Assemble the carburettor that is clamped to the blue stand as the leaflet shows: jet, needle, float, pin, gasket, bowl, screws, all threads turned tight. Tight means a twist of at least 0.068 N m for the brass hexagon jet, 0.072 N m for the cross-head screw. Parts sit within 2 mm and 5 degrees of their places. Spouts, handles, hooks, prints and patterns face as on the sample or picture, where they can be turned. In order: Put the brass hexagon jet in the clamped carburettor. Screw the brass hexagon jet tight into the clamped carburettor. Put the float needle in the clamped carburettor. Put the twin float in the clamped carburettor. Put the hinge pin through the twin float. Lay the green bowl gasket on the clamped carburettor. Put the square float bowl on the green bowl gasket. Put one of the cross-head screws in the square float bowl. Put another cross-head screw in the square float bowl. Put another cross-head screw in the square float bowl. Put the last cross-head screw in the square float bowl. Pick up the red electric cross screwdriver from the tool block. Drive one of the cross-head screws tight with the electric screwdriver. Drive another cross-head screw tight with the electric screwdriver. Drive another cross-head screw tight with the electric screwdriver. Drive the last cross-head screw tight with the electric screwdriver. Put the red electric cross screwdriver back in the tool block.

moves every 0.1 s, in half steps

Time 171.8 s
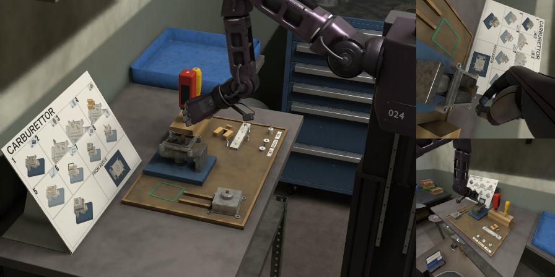C532 R496743648466573560418508444000t513532603i514547603m505537562r492534555l482533550e526643645

R545488524496464481500i499506502r500500501
R545494524496464481500
R544496522496462481500
R543498520496462481500e524482515
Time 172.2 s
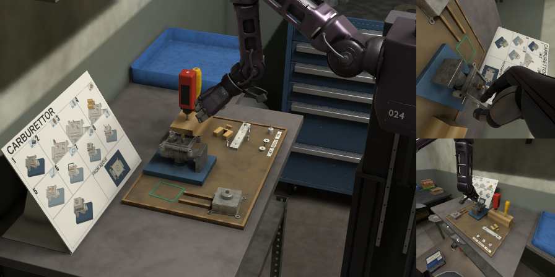C532 R504743652463579548436515425005t513527604i513552605m505537563r492534556l482533551e531637648

R544498522497462480500
R544498522497462480500
R544498522494462479500
R544498522494464479500
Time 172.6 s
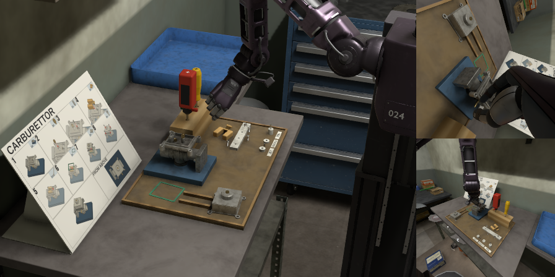C532 R513743657463586536459520411005t513526604i513552605m505537563r492534556l482533551e536634651

R544500522496464481500e505500506
R543500520496462481500e491504494
R542500519496462481500
R543498520496462478500
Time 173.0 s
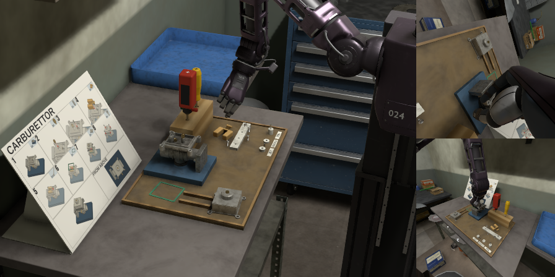C532 R521743661467591525484521403005t513526604i513552605m505537563r492534556l482533551e536634652

R544498519496462478500
R543498520497462480500
R543500520496462481500
R543500520496462481500
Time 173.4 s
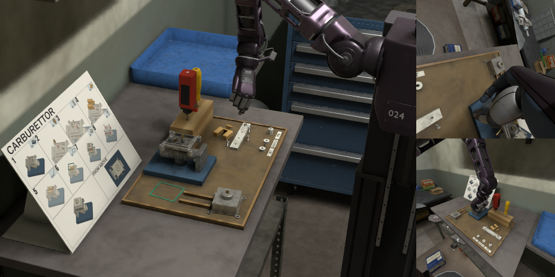C532 R529743665474596515512518402005t513526604i513552605m505537563r492534556l482533551e532638649

R543500520496462481500
R540500520496464481500e469534486
R540504520496464481500e468542487
R539518518496464481500e468552491
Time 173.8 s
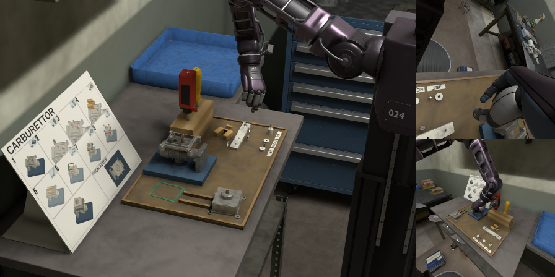C532 R536743669483598507535513407005t513526604i513552605m505537563r492534556l482533551e527644647

R539538518496464481500e466570495
R536564518497468482500e463594498
R532584516498470484500e465610496
R528590511498474487500e476612501
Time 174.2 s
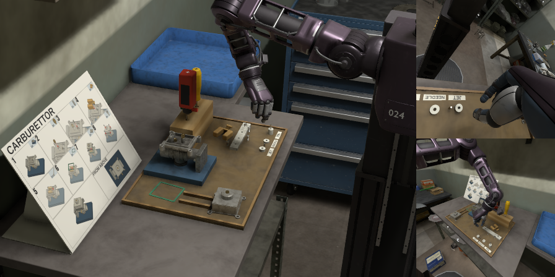C532 R544756673495600501558504418005t513526604i513552605m505537563r492534556l482533551e520660647

R524582509499478488500e488596504
R519562506500484493500e495570504
R514542505500490497500
R506518501502496499500
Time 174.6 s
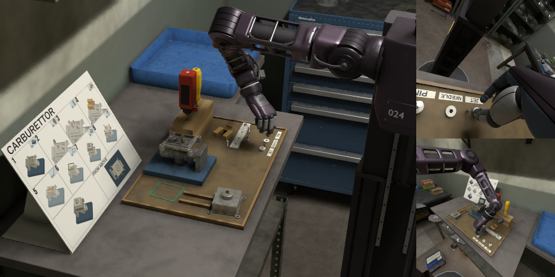C532 R548768675500600500565500424005t513526604i513552605m505537563r492534556l482533551e519675647

R503506498
hold
R500498497500500500500
hold
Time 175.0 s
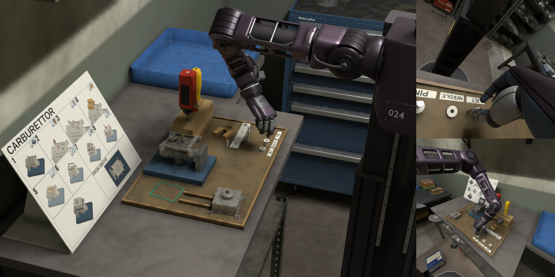C532 R548768675500600500565500424005t513526604i513552605m505537563r492534556l482533551e519676647

hold
R503514498
R502528496
R504534495
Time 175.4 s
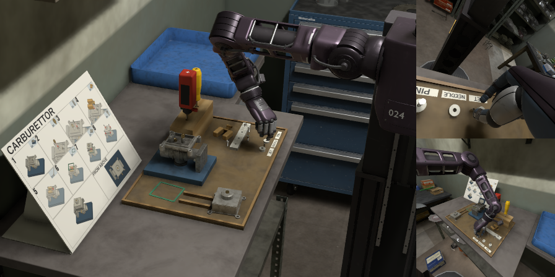C532 R548770675500600500565500424005t513526604i513552605m505537563r492534556l482533551e519678647

R502530496
R503524498
R500520497
R500512497
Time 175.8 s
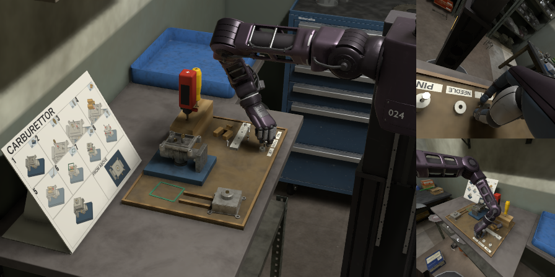C532 R548776675500600500565500424005t513526604i513552605m505537563r492534556l482533551e519683648

hold
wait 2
Rt500505500i500496500
hold
Rt500505500
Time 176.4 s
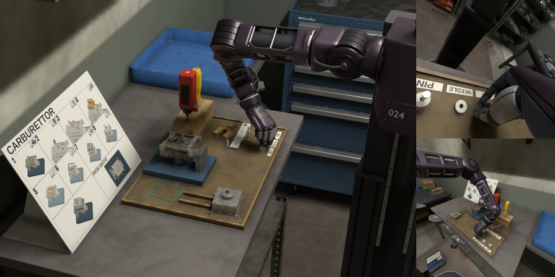C532 R548776675500600500565500424001t513530605i513549605m505537563r492534556l482533551e519683648

Rt500505500i501496500
Rt500505500i501496500
Rt500505500i501496500
Rt500504498i500496498m500500499r500500499l500500499
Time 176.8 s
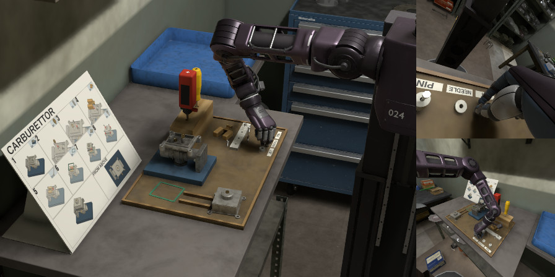C532 R548776675500600500566500424000t513533605i514547606m505537563r492534556l482533551e519683648

Rm500500497r500500498l500500498
hold
Rm500500497r500500498l501500498
hold
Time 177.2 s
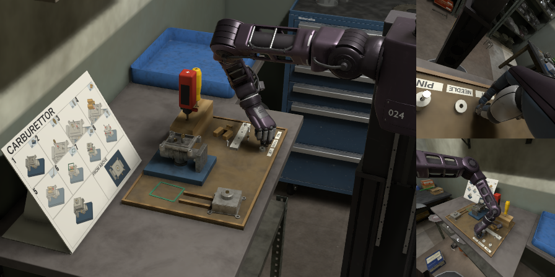C532 R548776675500600500566500424000t513533604i514547605m505537559r492534553l482533548e519683648

hold
R502488499i501498499r500501499l500501499
R500478497
R500466497501502502500
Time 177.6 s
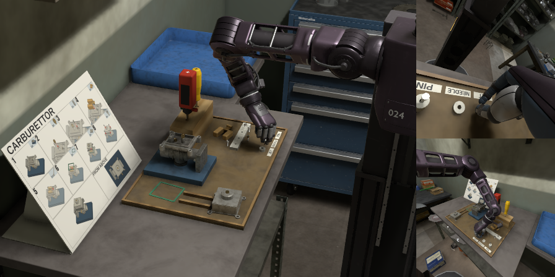C532 R548774675500600500566500424000t513533604i514547605m505537559r492534552l482534547e519682648

R498464494500508503500
R492468493500518503500
R486476491500526503500
R480478490502534503500
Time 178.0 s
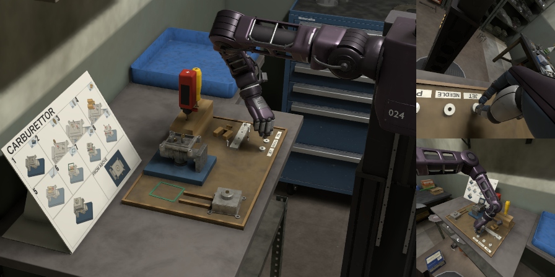C532 R546768674498600500556501417000t513533604i514547605m505537559r492534552l482534547e519677647

R478478487501540504500
R476476485501542504500t501503499m500500499r500500499
R476476485501542504500
R476476485502542506500
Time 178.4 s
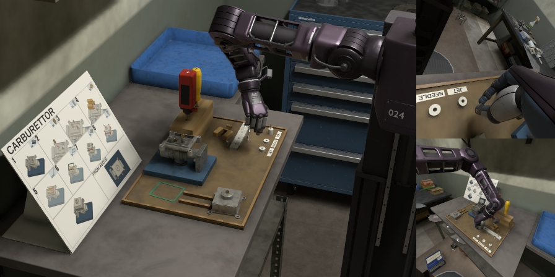C532 R541764672496600502530503405000t513533604i514547605m505537558r492534552l482534547e519674647

R476478485502542506500
R476478485502542506500
R476478485501542504500
R478478487501540504500
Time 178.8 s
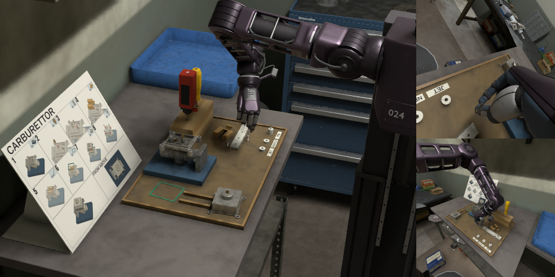C532 R536760669493600505502505400000t513533604i514547605m505537558r492534552l482534547e518670646

R478476487501540504500
R476476485502542506500
R476478485502542506500
R476478485502542506500
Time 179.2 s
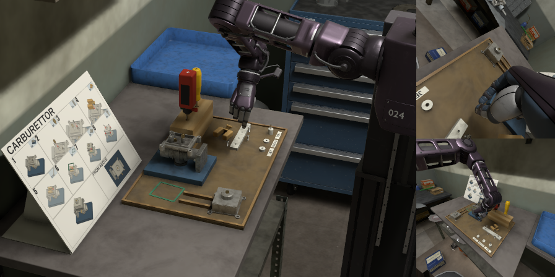C532 R531756667492599508474506403000t513533604i514547605m505537558r492534552l482534547e519665645

R476478485499540506500
R476476485499540506500e506460495
R476478485501540504500
R476478485502542506500
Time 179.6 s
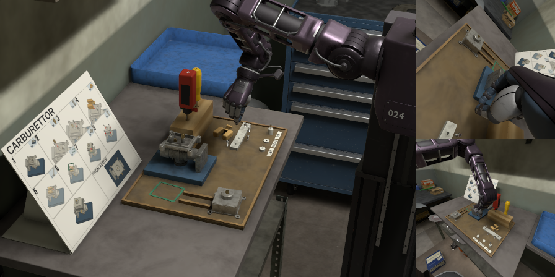C532 R526751665491599511449505414000t513533604i514547605m505537558r492534552l482534547e520658644

R476478485502542506500e519446506
R476478485502536506500e549424536
R482480489501532504500e570418557
R487484492500528503500e563440550
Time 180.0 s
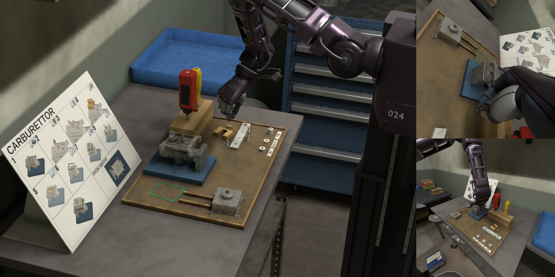C532 R522748663491599514430503429000t513533604i514547605m505537558r492534552l482534547e528645649

R486482491500532503500e540458523
R478480487502538503500e523466500
R472478483504540505500
R474476485502540506500
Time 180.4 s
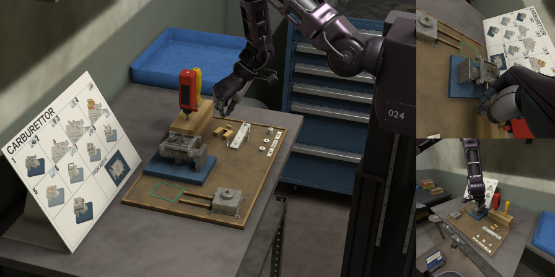C532 R517744661492598517414502449000t513533604i514547605m505537558r492534552l482534547e534637651

R475478484501536504500e516474495
R474482485500528503500e521476504
R470488483e525482514
R465492484497500500500e527490522
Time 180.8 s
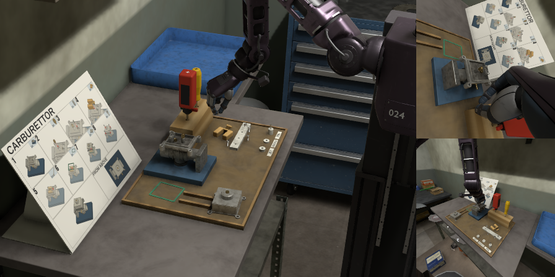C532 R512741659494598518407501463000t513533604i514547605m505537558r492534552l482534547e538632651

R463498480496484498500e531500534
R463500480495472496500e534510545
R468502484495472496500e542518556
R476500488496476498500e554526569
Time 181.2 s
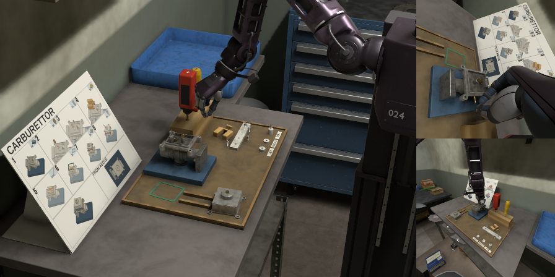C532 R505741656494599514414501449000t513533604i514547605m505537558r492534552l482534547e544633659

R483502490498482497500e574542585
R482500493499484498500e599574606
R481502494499482498500e611614612
R474504489496474495500e586636591
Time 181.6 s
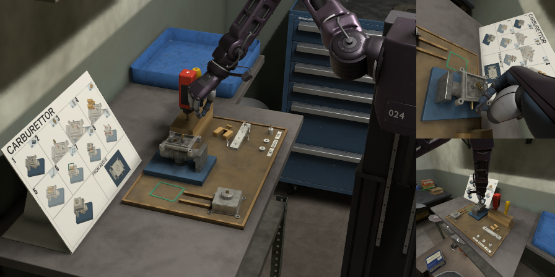C532 R501742655493599512421502439000t513533604i514547605m505537558r492534552l482534547e562646678

R469508478494464492500e534626552
R460508473492458493500e491604522
R455508474492456493500e472588506
R458506477492458493500e462576496
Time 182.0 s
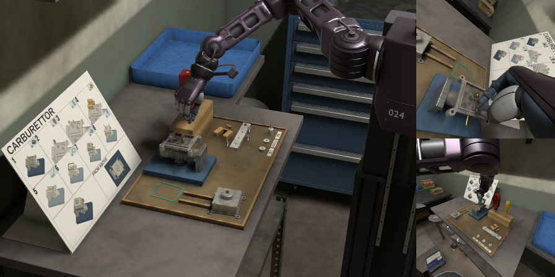C532 R493744651496600505440502420000t513533604i514547605m505537558r492534552l482534547e565667685

R460504480494460495500e450566487
R463504480494462495500
R466508481495464494500
R472516483496472495500
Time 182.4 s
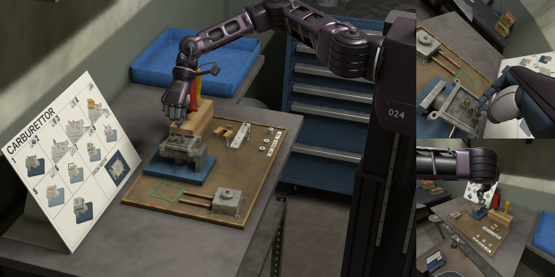C532 R486745648500600500462500407000t513533604i514547605m505537558r492534552l482534547e555678681

R482524489499482498500
R494530495
R500530497500498500500
R503520498
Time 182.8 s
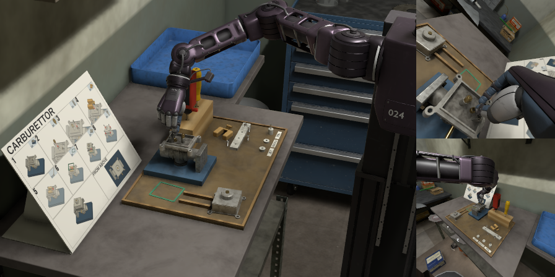C532 R484751647500600499467499406000t513533604i514547605m505537558r492534552l482534547e550682679

hold
hold
hold
R499504498
R499508498
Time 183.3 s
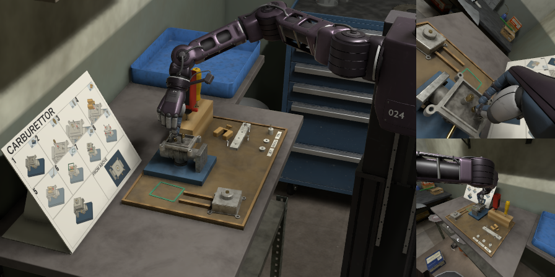C532 R484752647500600499467499406000t513533604i514547605m505537558r492534552l482534547e550683679

R499510498
R502510499
R502508499e502516499
R500506497e498516497
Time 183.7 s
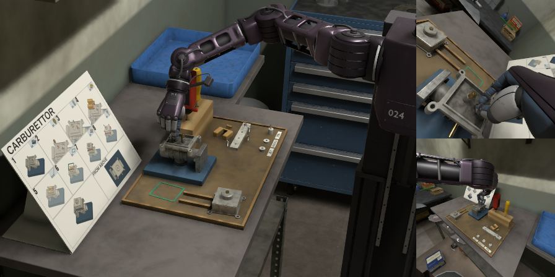C532 R484753648500600499467499406000t513533604i514547605m505537558r492534552l482534547e550685678

R500504497e498512497
Re495502496
hold
hold
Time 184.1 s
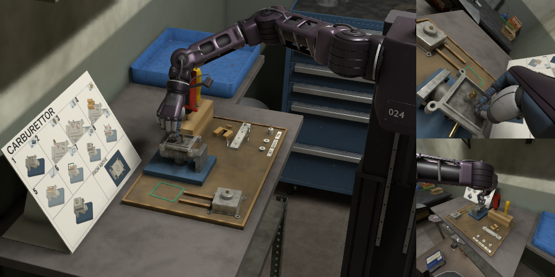C532 R483754648500600499467499406000t514533604i514547605m505537558r492534552l482534547e550686678

Rt501502500i500497500
Rt500501500i500499500
Rt500499500i500501500
hold
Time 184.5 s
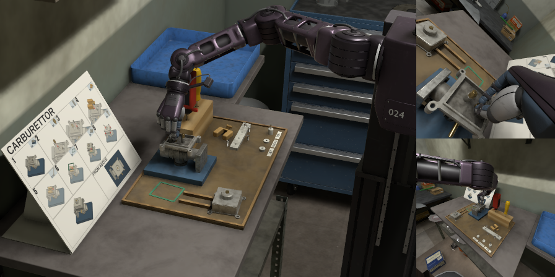C532 R483754648500600499467499406000t514532604i514548605m505537558r492534552l482534547e550686678

hold
hold
hold
R502486496
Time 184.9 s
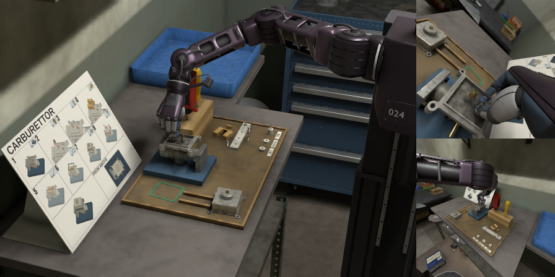C532 R483754648500600499467499406000t514532604i514549605m505537558r492534552l482534547e550686678

R500472497t500499500
R500466497
R502470499
R502480496t500499500m500500501r500500501l500500501
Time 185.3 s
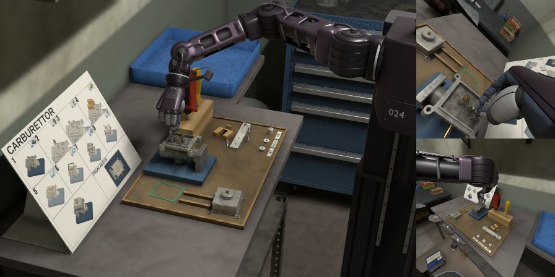C532 R483748648500600499467499406000t514531604i514549605m505537558r492534552l482534547e550683679

Rt499498500i499501500m500499503r500500502
hold
Rt499498500m500500503r500500502l500500501
Rl500500501
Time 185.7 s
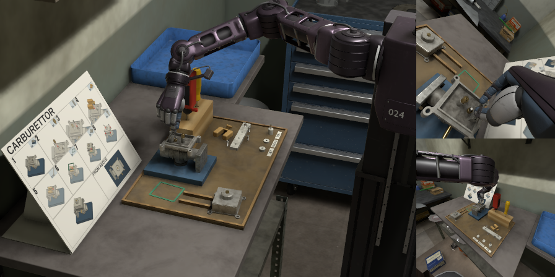C532 R483748648500600499467499406001t513529604i513549605m505536561r492534554l482534548e550682679

R500498497500496500500r500500502l500499502
R500498497498490501500m500500501
R500500497500482500500
R502500496500476500500
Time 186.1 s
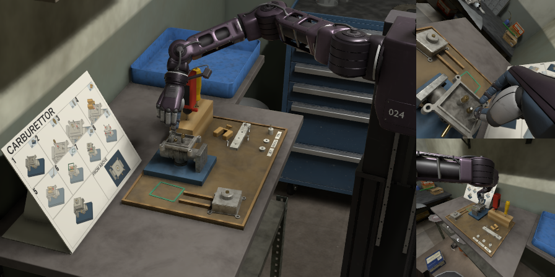C532 R483748648500600498473498404002t513529604i513549605m505537562r492534555l482533550e549683678

R502500496500468500500
R502500499499464498500
R500500497500460497500
R500500497500460497500
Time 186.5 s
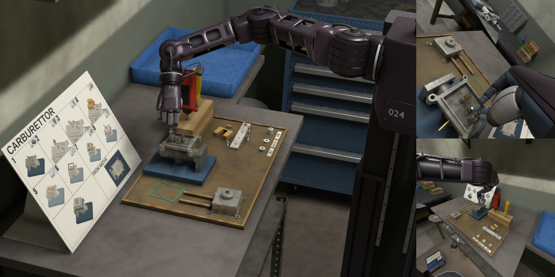C532 R483748648501600498499498400002t513529604i513549605m505537562r492534555l482533550e544684675

R502500496502460499500e457490470
R502500496500460500500
R503500498500460500500e452478463
R502500496499460498500e447466452
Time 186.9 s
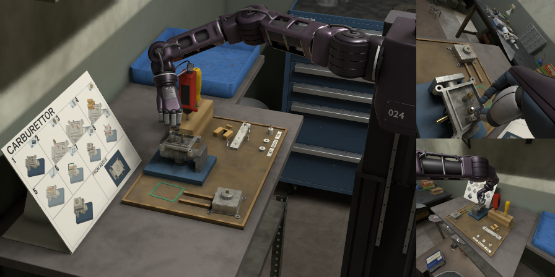C532 R483748648502600498526498403002t513529604i513549605m505537562r492534555l482533550e536682669

R503498498502462499500
R502500496502468499500
R502500496502478499500
Re455464444
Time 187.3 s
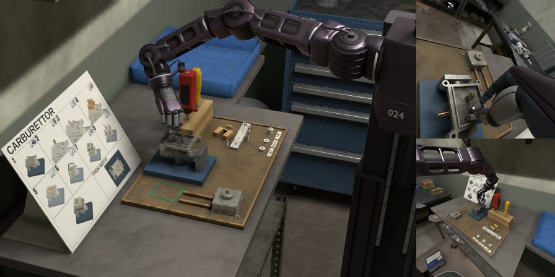C532 R483748648503600499544498410002t513529604i513549605m505537562r492534555l482533550e527675660

hold
R503502498500500500500
hold
hold
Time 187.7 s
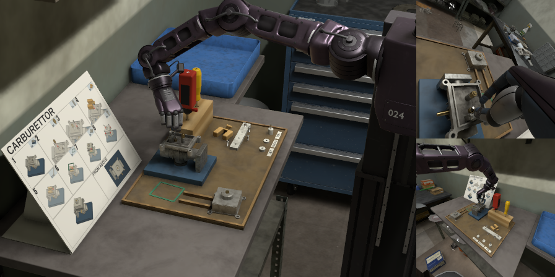C532 R483749648503600499544498410002t513529604i513549605m505537562r492534555l482533550e524672656

hold
hold
R505496496
hold
hold
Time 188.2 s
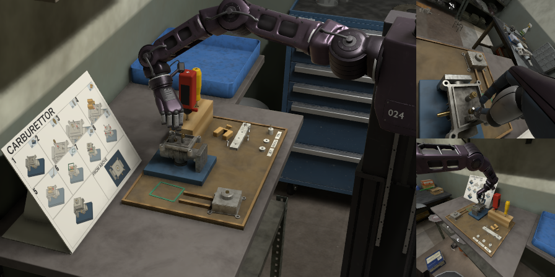C532 R484749648503600499544498410002t513529604i513549605m505537562r492534555l482533550e524671656

hold
R503500498500504503500
R505500496499510506500
R505500496498518511500
R506500498498522514500
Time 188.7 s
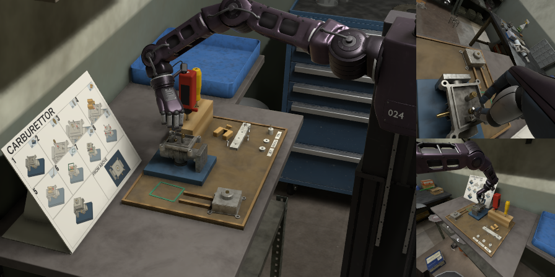C532 R484749647500600498539499408002t513529604i513549605m505537562r492534555l482533550e527669659

R506500498496526518500
R506500498496530518500
R506502498494532519500
R506502498497532520500
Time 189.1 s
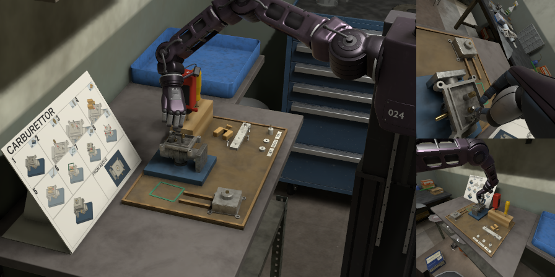C532 R484749648489599497523500403002t513529604i513549605m505537562r492534555l482533550e533664665

R506504498496532521500
R505502496496532521500
R505504496496532521500
R505502496496532518500
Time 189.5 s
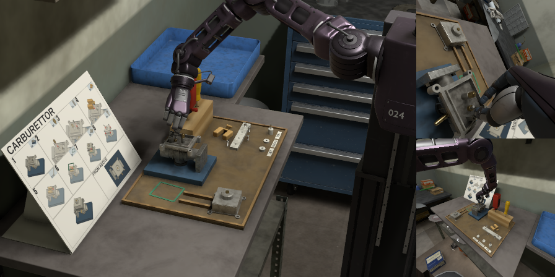C532 R484750647475597498502499400002t513529604i513549605m505537562r492534555l482533550e542662672

R505504496496530518500
R503502498496530518500
R502502496496528518500
R503502498496524515500
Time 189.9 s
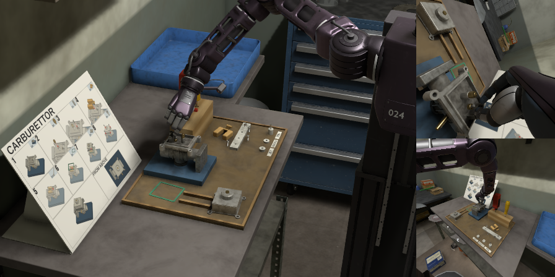C532 R484751648463593503479494402002t513529604i513549605m505537562r492534555l482533550e550664678

R504502495498516511500
R502502496499512508500
hold
hold
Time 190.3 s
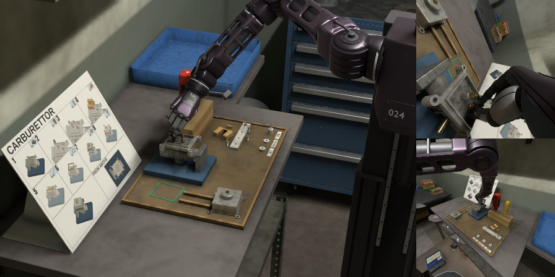C532 R484751648457590505471492405002t513529604i513549605m505537562r492534555l482533550e555667681

hold
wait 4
R500504497
R499510496
R499514496
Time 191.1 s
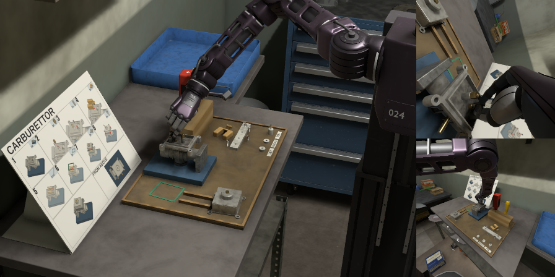C532 R484752647457590505471492405001t513529604i513549605m505537562r492534555l482533550e554668681

R499514496
hold
Rt501500501
R498508497502500499500
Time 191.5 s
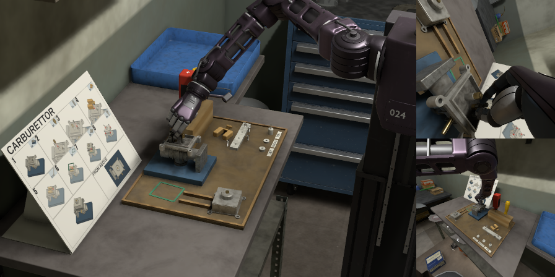C532 R485753647457590505471492405001t511529604i513549605m505537562r492534555l482533550e554669681

Rt503499501
Rt503499501
hold
Rt504498501
R495510496t505498501
R493512498
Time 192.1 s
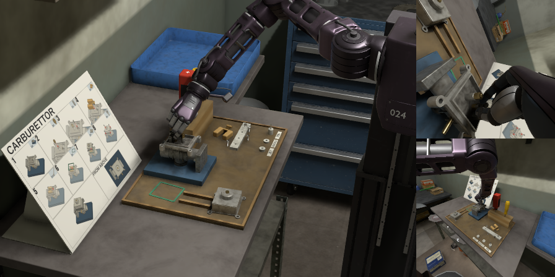C532 R485753647457590506471493405001t510530604i513549605m505537562r492534555l482533550e554669681

Rt506498501
hold
hold
Rt503504500i500496500
Rt502504500
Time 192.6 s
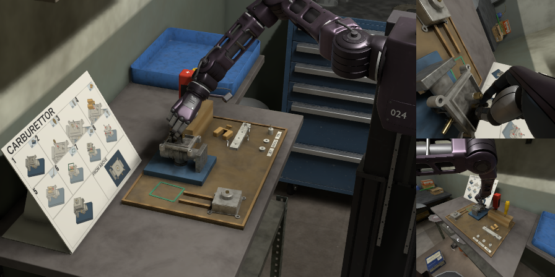C532 R485753647457590506471493405000t511530604i513549605m505537562r492534555l482533550e554669680

Rt502505500i501496500
Rt500504500i500496500
Rt499502499i500497499
Rt499503499m500500498r500500498l500500498
